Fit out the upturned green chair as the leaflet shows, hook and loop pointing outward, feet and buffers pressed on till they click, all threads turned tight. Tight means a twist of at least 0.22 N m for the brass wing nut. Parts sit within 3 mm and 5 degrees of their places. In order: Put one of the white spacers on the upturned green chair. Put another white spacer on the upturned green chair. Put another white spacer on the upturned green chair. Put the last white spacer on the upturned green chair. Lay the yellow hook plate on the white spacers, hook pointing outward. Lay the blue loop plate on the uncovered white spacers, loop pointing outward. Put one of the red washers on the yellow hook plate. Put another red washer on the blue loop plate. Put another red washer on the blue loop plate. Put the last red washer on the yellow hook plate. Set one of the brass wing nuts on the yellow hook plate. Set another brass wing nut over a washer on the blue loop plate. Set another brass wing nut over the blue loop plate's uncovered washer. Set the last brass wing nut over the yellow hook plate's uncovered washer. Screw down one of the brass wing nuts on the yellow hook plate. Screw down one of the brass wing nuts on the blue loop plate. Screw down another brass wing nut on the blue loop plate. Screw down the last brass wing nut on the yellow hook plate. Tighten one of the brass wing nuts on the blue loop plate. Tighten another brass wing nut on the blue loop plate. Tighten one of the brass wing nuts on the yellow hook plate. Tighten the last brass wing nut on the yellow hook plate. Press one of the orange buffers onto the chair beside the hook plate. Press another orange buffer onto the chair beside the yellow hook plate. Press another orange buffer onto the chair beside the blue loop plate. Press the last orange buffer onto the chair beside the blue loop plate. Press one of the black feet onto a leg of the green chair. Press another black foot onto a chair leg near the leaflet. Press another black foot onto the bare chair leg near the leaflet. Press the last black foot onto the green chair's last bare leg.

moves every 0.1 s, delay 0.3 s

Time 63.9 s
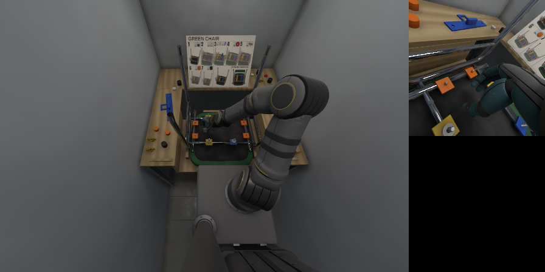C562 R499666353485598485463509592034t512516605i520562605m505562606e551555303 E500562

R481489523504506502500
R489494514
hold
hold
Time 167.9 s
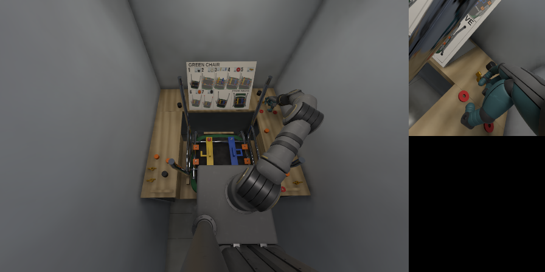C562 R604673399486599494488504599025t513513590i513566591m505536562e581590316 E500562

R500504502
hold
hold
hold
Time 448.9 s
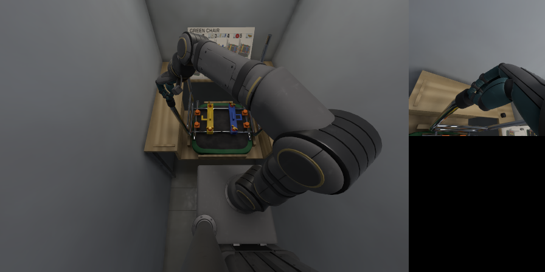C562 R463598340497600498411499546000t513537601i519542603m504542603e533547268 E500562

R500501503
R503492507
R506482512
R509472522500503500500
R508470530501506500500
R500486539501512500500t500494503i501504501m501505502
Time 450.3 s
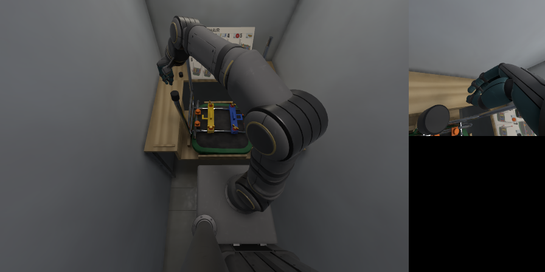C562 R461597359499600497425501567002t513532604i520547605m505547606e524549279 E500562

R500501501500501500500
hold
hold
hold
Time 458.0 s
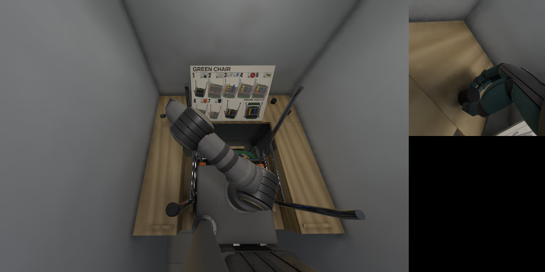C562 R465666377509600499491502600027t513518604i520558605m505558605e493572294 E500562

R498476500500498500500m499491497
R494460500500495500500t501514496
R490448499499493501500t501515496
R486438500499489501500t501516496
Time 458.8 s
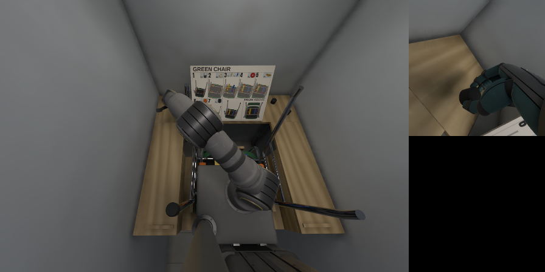C562 R462652378508600499484502599024t513521604i520557605m505557605e499564293 E500562

R513428502499486501500t499510498i500498500m501493498
R520429499499487501500
R524431496500487501500
R527433492500488501500t499510497
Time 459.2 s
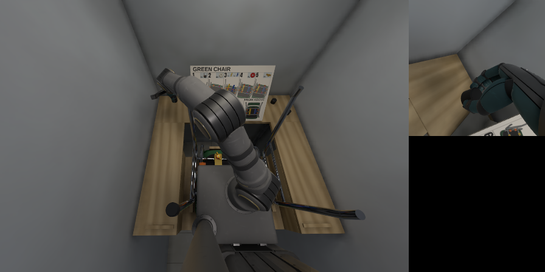C562 R460630378508600500468503595023t513521604i520556604m505558605e510556293 E500562

R529434487499488501500
R531437481499488500500t500511497m499492497
R533440475498488500500t500512497
R533448469498488499500t500513496i499496499m499491496
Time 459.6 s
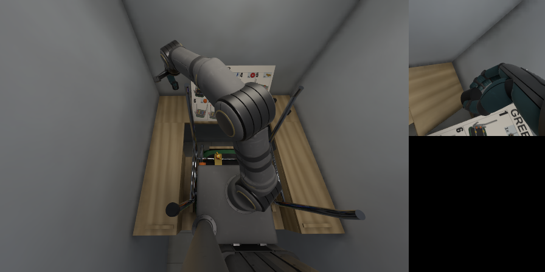C562 R467608378507600500455503589024t513521605i520556605m506558606e520549290 E500562

R531458467498488499500t501515496m500490496
R524476471498489499500
R518493478499491500500
R511502486t500512497i500497499m500491497
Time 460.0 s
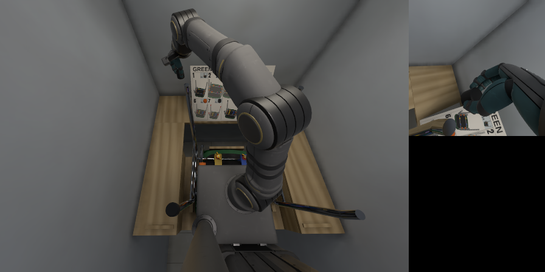C562 R476589371507600500444504583023t512521604i520556605m505558605e529545283 E500562

Rt500509498i500498500m500492498
hold
Rm500492497
R501500499
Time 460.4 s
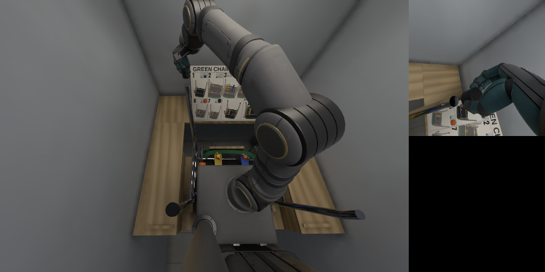C562 R482584364507600499435505576023t513521604i520556605m505558605e534542276 E500562

hold
hold
hold
R500500498496500502500
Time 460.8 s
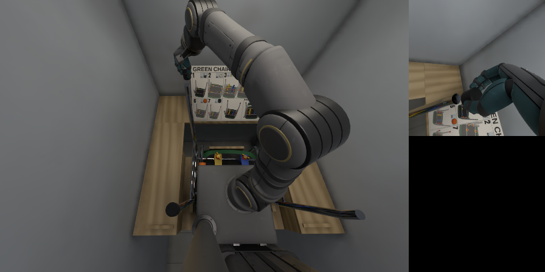C562 R483584363507600499435505576023t513521604i520556605m505558605e534542275 E500562

R499501497493500504500
R498501496491501505500
R498501496491501505500
hold
hold
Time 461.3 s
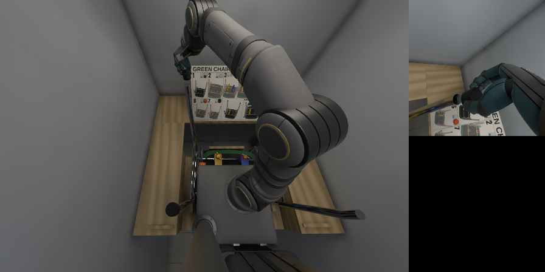C562 R483584363506600496435507575023t513521604i520556605m505558605e534542276 E500562

hold
hold
hold
hold
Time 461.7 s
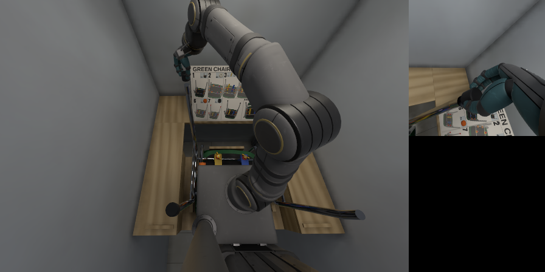C562 R482585362501599488435510575023t513521604i520556605m505558605e533543278 E500562

hold
hold
R501500498
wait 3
R502505499503500501500
R502510499505500503500
R502513498
R501513498
R501510499
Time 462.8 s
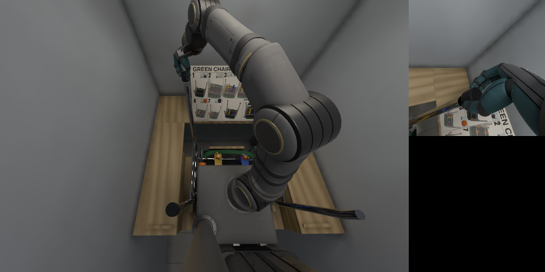C562 R482585362501599489435509575023t513521604i520556605m505558605e533543278 E500562

R501506499
R501505499
R501504499
R501505499
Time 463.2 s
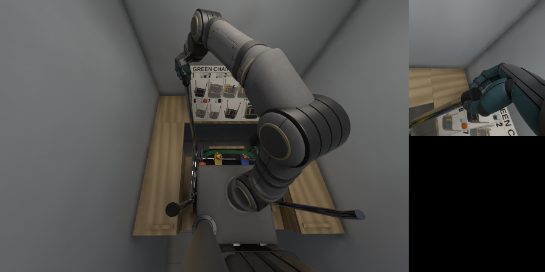C562 R482589362499600492435505576023t513521604i520556605m505558605e535542276 E500562

R501505498
R501506498
R501506498
hold
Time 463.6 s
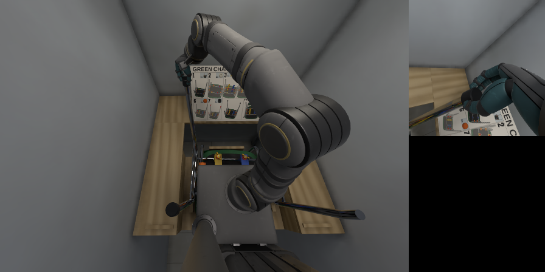C562 R482591362499600492435505576023t513521604i520556605m505558605e535542276 E500562

hold
hold
hold
R501503498502500501500
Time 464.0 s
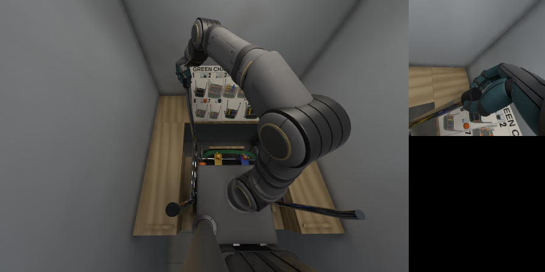C562 R482593362499600493435505576023t513521604i520556605m505558605e535542275 E500562

R502506497504500502500
R502507497504500502500
R501506497t500507499m500494498
Rt500502500i500499500m500498500
Rt500499500i500501500m500501500
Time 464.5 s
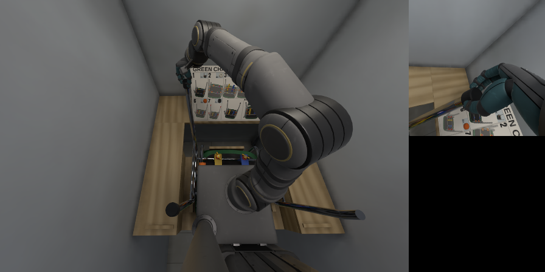C562 R482594362498600494435503576023t513521604i520556605m505558605e535542275 E500562

Rt500499500i500502500
Rt500498500i500502500m500502500
Rt500498500i500503500m500502500
Rt500497500i500503500m500503500
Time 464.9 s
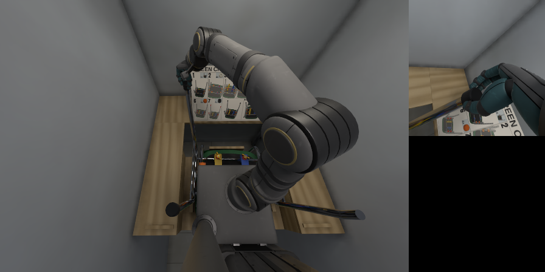C562 R482596361497600496435501576025t512520605i520556605m505559606e536542274 E500562

Ri500504500
hold
Ri500502500
R502498499
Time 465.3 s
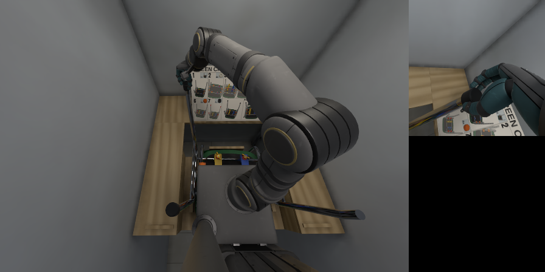C562 R482596361497600496435501576030t512518605i520559605m505561606e536542274 E500562

R502494501
R503488502
R503486503
R503486502t500503500i500497500m500496500
R502490501t500506500i500495500m500494500
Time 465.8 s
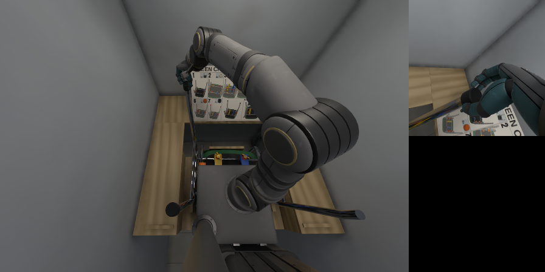C562 R482595361497600496435501576034t512516604i520562605m505563606e536542274 E500562

Ri500495500
Rt500505500i500495500m500494500
R501499499500500499500t500504500i500495500m500494500
Rt500504500i500495500m500494500
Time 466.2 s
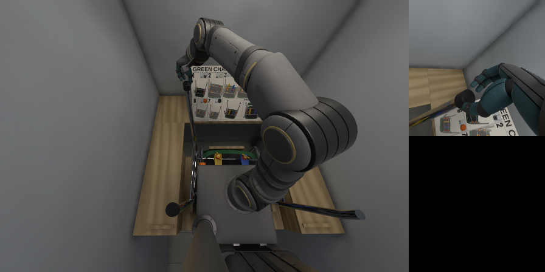C562 R482591362497600496435501576029t512518605i520560605m505560606e535542274 E500562

Rt500504500i500495500m500494500
R501500499500500499500t500505500i500495500m500494500
Rt500505500i500495500
R501502499500500499500t500505500
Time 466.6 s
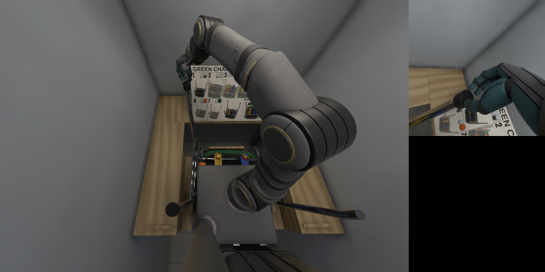C562 R483591363498600496435501576017t513524605i520554605m505553606e535542274 E500562

R501504499t500502499m500498499
R501506498t501507498i499496499m500496498
R501507498t500501500i500499500m500500499
R501509497
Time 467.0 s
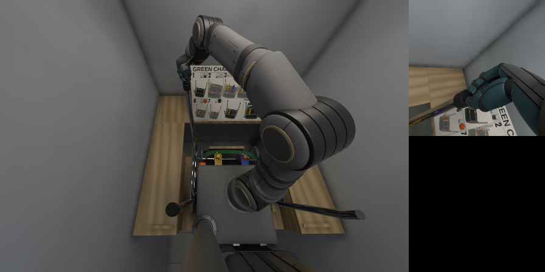C562 R483591363499600496435502576006t513529605i520548606m505547606e535542275 E500562

R502512497t500504499i499496499m500499499
R503515496t500499501i500501500m500501501
R503518496t499498501
R503518496t499497501
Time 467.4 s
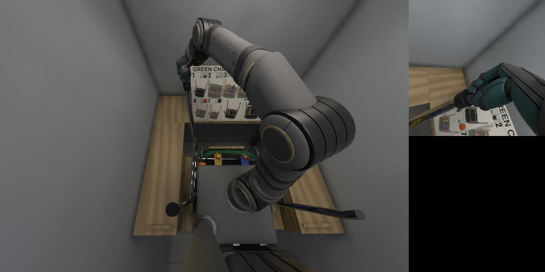C562 R482592363498600497435501576001t513533604i520547605m505546604e535542274 E500562

Rt499496502i500499500
R500500500500500500500t499495501i500498500m500501500
Rt499494502
hold
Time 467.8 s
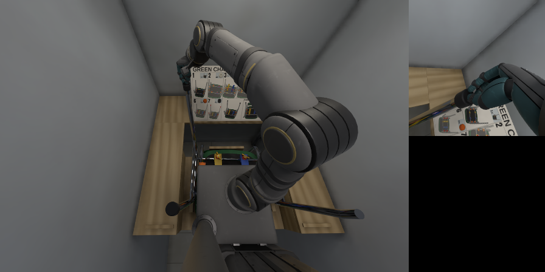C562 R484592359497600498435500576000t513534604i520548605m505546605e537542270 E500562

Rt499494501
hold
hold
R502500498t499495501i500501500
